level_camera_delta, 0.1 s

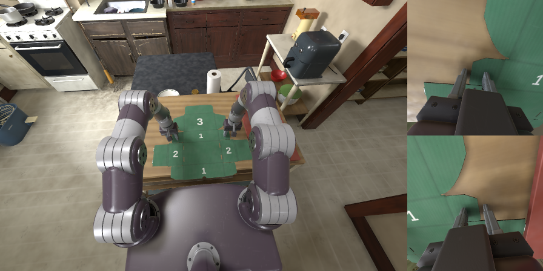R 153 797 509, -8 100 -1, 99 8 7, 38. L -183 797 481, 8 100 1, 99 -8 8, 37. Base. Head -6 58. Camera 1711, 0 85 53, 100 0 0

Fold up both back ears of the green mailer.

R488502499499500502498 L512502501500500499499 B500500500
